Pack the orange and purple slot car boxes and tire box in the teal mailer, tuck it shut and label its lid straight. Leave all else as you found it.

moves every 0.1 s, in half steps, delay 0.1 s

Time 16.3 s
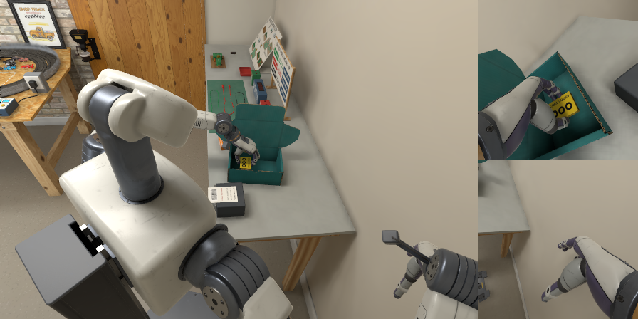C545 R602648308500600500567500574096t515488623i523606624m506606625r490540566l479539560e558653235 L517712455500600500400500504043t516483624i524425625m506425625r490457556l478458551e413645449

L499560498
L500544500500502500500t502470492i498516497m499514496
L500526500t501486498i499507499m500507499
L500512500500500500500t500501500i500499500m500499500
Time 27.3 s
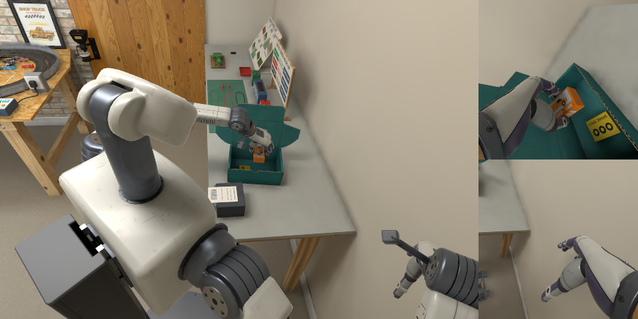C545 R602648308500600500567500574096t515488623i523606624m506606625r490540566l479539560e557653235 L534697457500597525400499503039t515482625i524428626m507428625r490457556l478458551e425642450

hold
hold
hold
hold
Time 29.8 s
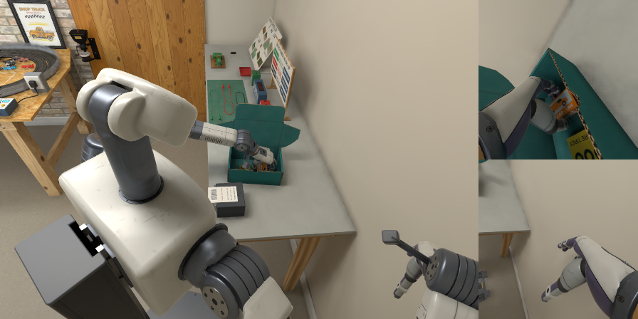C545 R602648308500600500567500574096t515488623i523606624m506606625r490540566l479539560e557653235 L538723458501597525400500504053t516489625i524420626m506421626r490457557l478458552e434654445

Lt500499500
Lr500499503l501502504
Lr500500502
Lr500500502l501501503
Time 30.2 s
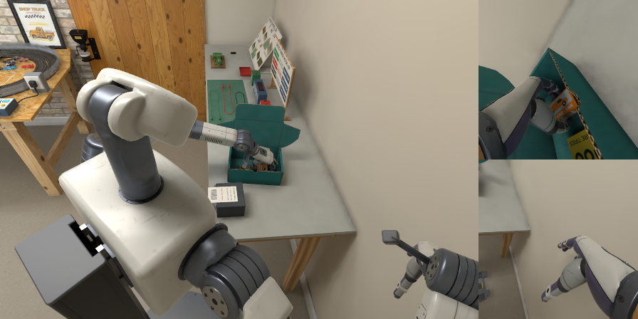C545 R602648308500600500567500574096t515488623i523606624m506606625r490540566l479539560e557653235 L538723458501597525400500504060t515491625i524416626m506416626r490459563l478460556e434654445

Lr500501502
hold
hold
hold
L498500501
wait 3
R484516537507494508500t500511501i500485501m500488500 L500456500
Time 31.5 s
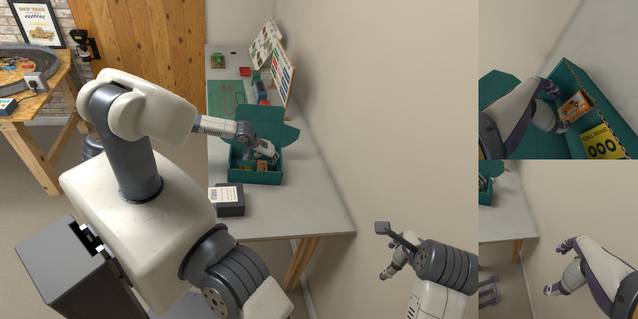C545 R597652320490599506562501578078t515500624i523590625m506594625r490540566l479539560e559651236 L537709458502597526400501504060t515491625i524416626m506416626r490460566l479461559e432648447

R458540600518486524500t500511500i500488500m500488500 L449440488489502501500t500489500i500512500m500512500e449464515
R460538599517484522500t500511500i500488500m500488500 L421474483485500502500t500491500i500506500m500506500
R460536595515484519500t500510500i500489500m500488500e536410511 L408494481482500501500t500497500i500504500m500503500
R467530576512490514500t500510500i500494500m500489500e532406512 L417506483483500503500t500500499m500502499
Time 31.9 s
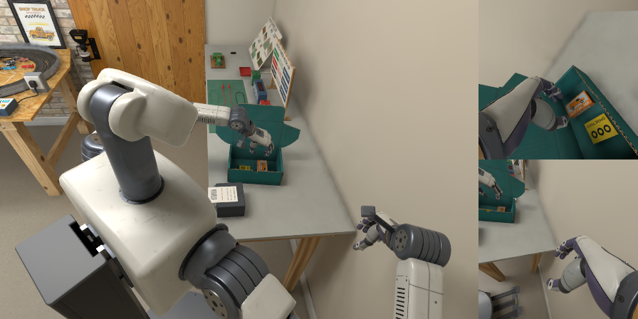C545 R588660339474595514553502585048t515514625i524575626m506578625r490540566l479539560e565643238 L529696455501598521400500504036t516479625i524428626m506428626r490460566l479461559e422641450

R480522550509496508500t500509500i500496500m500495500e522452518 L442504487487500501500t500494499i499505499m500505499r500500499l500500499
R487516537507496505500t500503500m500497500 L459502489491500500500t499498500i500500499m500501500r500500501l500500501
R490514535505494504500i500499500 L466502489493500500500i500499500l500500501
R488514535502494503500t500504499i500497499m500496499r500500499l500500499 L466502492494500501500r500500501
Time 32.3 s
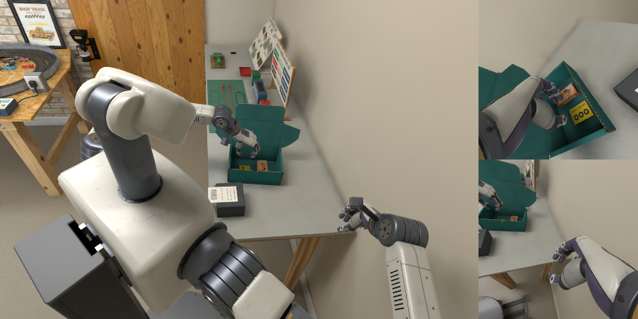C545 R583665351467593518549501587029t515524625i524568626m506569626r490540566l479539560e570634241 L516697452501599512400500504029t516476624i524432625m506431625r490460565l479461559e410641450

R485514538502496503500t500502500i500500499m501499500r500499500l500499500 L459504493492500502500t500501500m500499500
R474522559501492502500i500501500r500500501 L435506487487500501500
R464532583500488500500m500501500r500500501 L413508481482500501500
R455538599502484499500 L431504484487500501500
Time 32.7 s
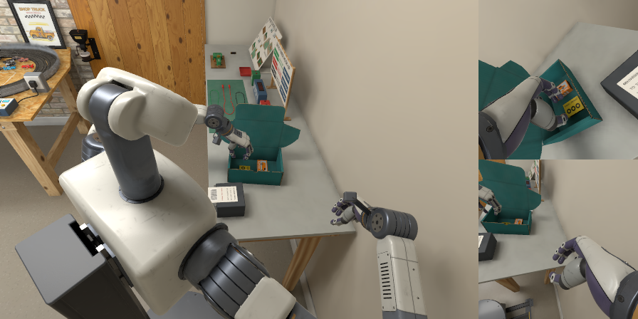C545 R579668360463591518545501590026t515526624i524567625m507567625r490540566l479539560e572647250 L507698450500600506400500504032t515477624i524430626m506430625r490460567l478461560e401640449

R454540605500484500500 L468502493
R456540604500484500500i500499500
R458540604499486498500
R457540603500486496500
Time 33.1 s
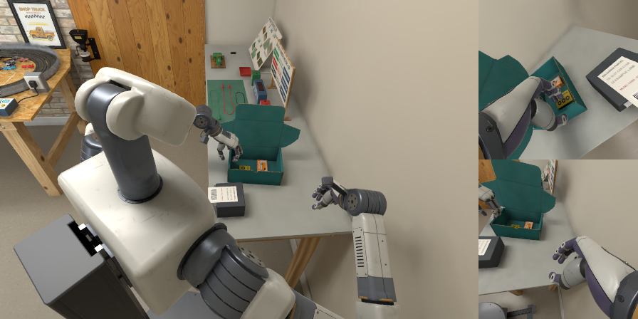C545 R570676379461591514534501594027t515526625i524568625m506567625r490540567l478539560e575661272 L498698447500600500400500504032t515477624i524430626m506430625r490460567l478461560e393639446

R453538603500486491500
R452538601499486482500
R452538601499484478500
R452538601497484474500
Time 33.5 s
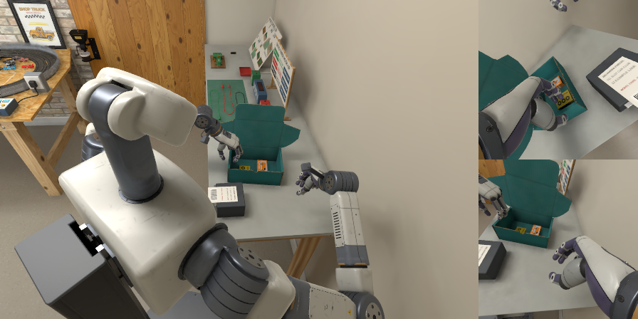C545 R563683397464593509526500597026t515526625i524567625m506567625r490540567l478539560e573668294 L498698447500600500400500504032t515477624i524430626m506430625r490460567l478461560e393639447

R452538601496486472500
R452538601496486472500
R450538602498486471500
R450540602497486470500
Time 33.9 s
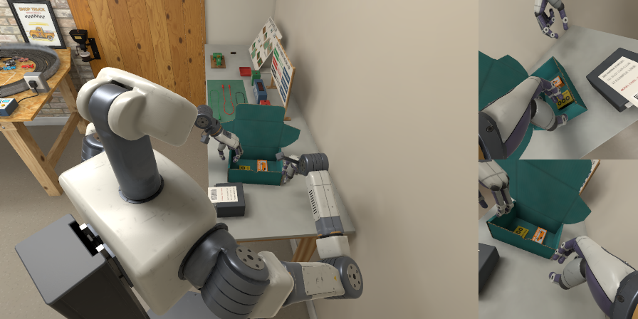C545 R553692419482598503514500599026t515526625i524567625m506567625r490540567l478539560e569669316 L498698447500600500400500504032t515477624i524430626m506430625r490460567l478461560e393639447

R453538596498486471500
R469526566498490480500
R486510529
hold
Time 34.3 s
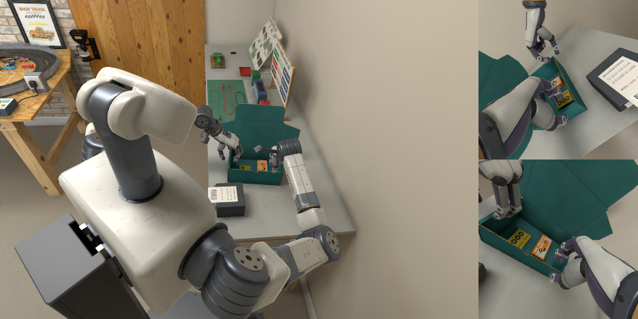C545 R545698436498600500505500600026t515526625i524567625m506567625r490540567l478539560e560667334 L498698448500600500400500504032t515477624i524430626m506430625r490460567l478461560e393639447

R502500496
hold
hold
hold
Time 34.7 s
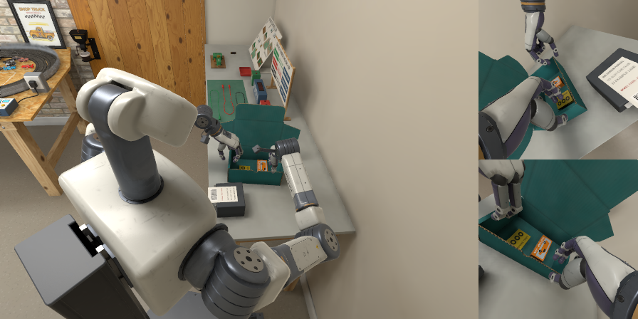C545 R544699437500600500505500600026t515526625i524567625m506567625r490540567l478539560e560667334 L498698447500600500400500504032t515477624i524430626m506430625r490460567l478461560e393639447

R498500501 L499500503
R498500501 L498500501
hold
hold
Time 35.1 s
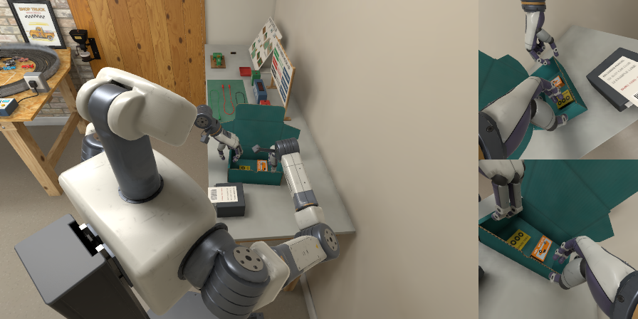C545 R544699438500600500505500600026t515526625i524567625m506567625r490540567l478539560e560668334 L498698448500600500400500504032t515477624i524430626m506430625r490460567l478461560e393639447

hold
R500524500 L500524500
R500548500 L500548500
R500564500 L500562500
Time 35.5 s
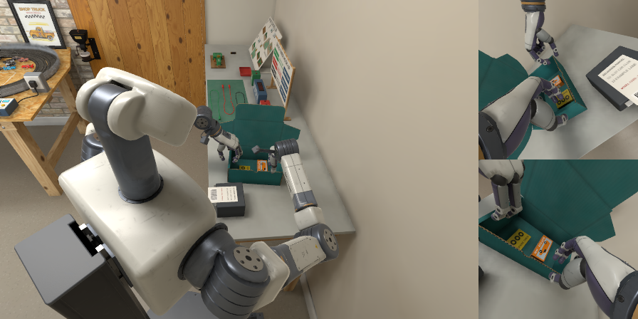C545 R544701438500600500505500600026t515526625i524567625m506567625r490540567l478539560e560668334 L498701448500600500400500504032t515477624i524430626m506430625r490460567l478461560e393639446

R501558502 L501558502
R503538501 L500540500
R500516500
hold
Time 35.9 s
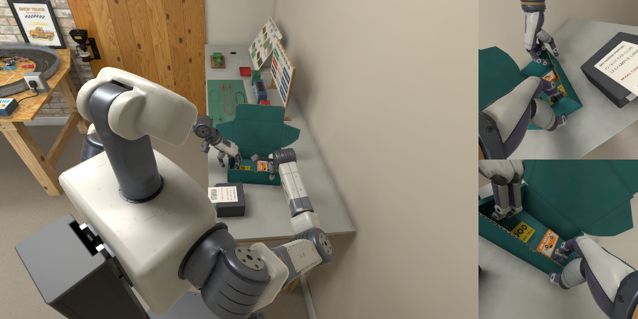C545 R544711438500600500505500600026t515526625i524567625m506567625r490540567l478539560e557672333 L498711448500600500400500504032t515477624i524430626m506430625r490460567l478461560e394643446

Rt500506500i500495500m500496500 Lt500494500i500506500m500505500
hold
Rt500506500i500495500m500495500 L501500502t500495500i500506500m500505500
Rt500505500i500495500m500495500 Lt500495500i500506500m500505500
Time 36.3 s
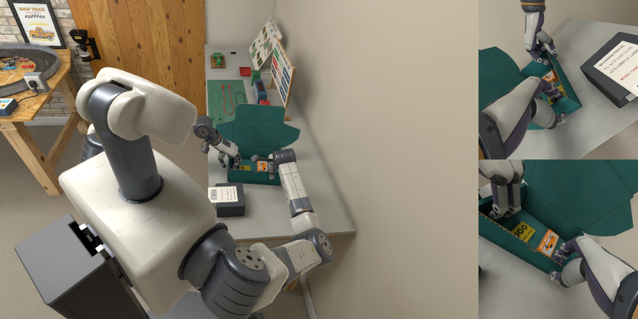C545 R544711438500600500505500600017t515531625i524563625m506564625r490540567l478539560e557672333 L498711448500600500400500504022t515472624i524435626m506434625r490460567l478461560e394643446

Rt500505500i500495500m500495500 Lt500496500i500506500m500505500
Rt500505500i500495500m500495500 Lt500496500i500506500m500505500
Rt500505500i500495500m500495500 Lt500495500i500506500m500505500
Rt500505500i500495500m500495500 Lt500495500i500501500m500505500
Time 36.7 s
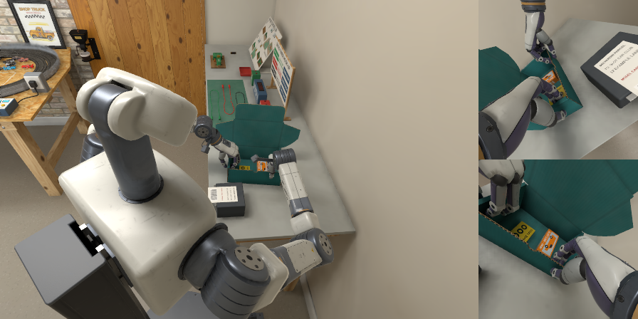C545 R544711438500600500505500600006t515537625i524557626m506557625r490540567l478539560e557672333 L498710448500600500400500504012t515467624i524441626m506440625r490460567l478461560e394643446

Rt500501500i500494500m500495500 Lt500495500m500505500
Rt500503499i499498500m500499500 Lt500498499i499504499m500501499
Rt502520492i497492496m500493496r500500498l500501499 Lt502482493i498512496m499508495r500500498l501500498
Rt504536482i496485492m499486491r500500497l501500497 Lt504466483i496520492m499516490r500500497l501500497
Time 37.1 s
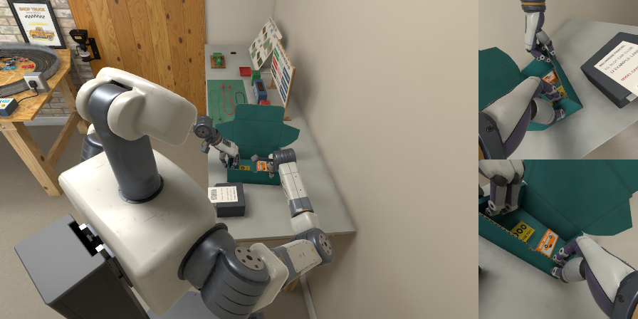C545 R544711438500600500505500600000t516538625i524553626m506554626r490540567l478539560e557672333 L498710448500600500400500504007t515465625i524443626m506442626r490460567l478461560e394643446

Rt506545472i495478488m498480487r500500497l501501497 Lt506457474i494524488m498521487r500500497
Rt506543472r500500497 Lr500500497l501500497
Rr500500497l501501497 Li493524488r500500497
Rt507542473i495478488r500500497 Lr500500497l501499498
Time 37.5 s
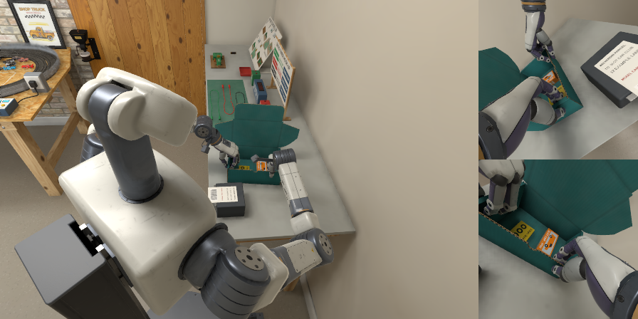C545 R544711438500600500505500600000t515542624i523553625m506553625r490540563l479540556e557672333 L498711448500600500400500504003t516462624i526444626m508444624r490460563l479461556e394643446

Rm498480487r500500497l500500498 Lr500500497l500500498
Rr500500497l500500498
Lr500499497l500500498
Rr500501498l500501498
R502498499 L500498500
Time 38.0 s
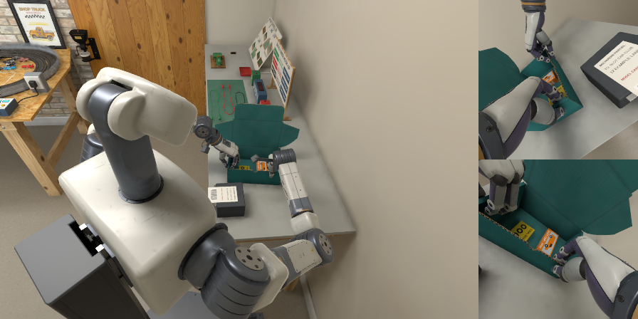C545 R544711438500600500505500600000t515542624i523553625m506553625r491540558l479540553e557672333 L498711448500600500400500504003t516462624i524444626m508444624r490459558l479461553e394643446

L502498499r500499498l500499499
Rr499501499l500501499
hold
L500500500r499499499l500499499
Rr500501499
R500500491500504500500 L502500499500504500500
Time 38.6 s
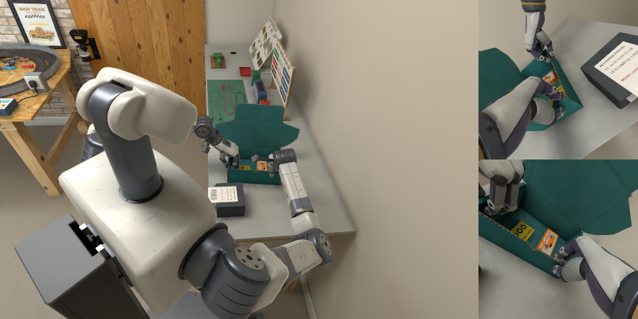C545 R544711438500600500505500600000t515542624i523553625m506553625r490541557l478542551e557672333 L498710448500600500400500504003t516462624i524444626m508444624r490458556l478459551e395643446

R501500477500512500500 L505500497500512500500
R503500457500522500500 L512500493500522500500
R502500439500532500500e514522453 L519500489500534500500e531500510
R503500429500540500500 L525500488500540500500
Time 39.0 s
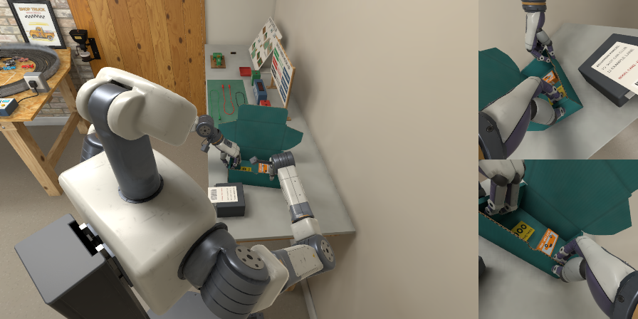C545 R544711432500600500515500599000t515542624i523553625m506553625r490542556l478542551e558674329 L500710447500600500401500514003t515462624i524444626m508444624r489458556l478459551e396644446

R501500426500544500500 L531500489500542500500
R499500429498542501500 L533500490500542500500
R496500433498542501500 L536500491500544500500
R497500435498542501500 L540500489500544500500
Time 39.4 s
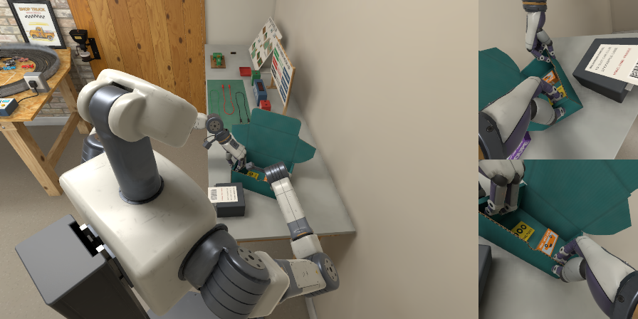C545 R545711418500600501542500591000t515542624i523553625m506553625r490542556l478542551e559679319 L506710445500600500409501542003t515462624i524444626m508444624r489458556l478459551e404645448

R497500437497544499500 L544500489500542500500
R498500439497542499500 L548500487501542502500
R495500443499542498500 L549500486503542501500
R496500449500538500500 L546500488500538500500
